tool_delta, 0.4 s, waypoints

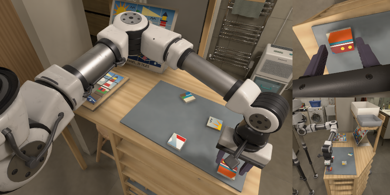R 238 496 237, 0 100 -1, -85 0 53, 54. Base. Camera 539, 0 69 72, 100 1 0

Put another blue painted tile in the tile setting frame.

R500500515500500501500
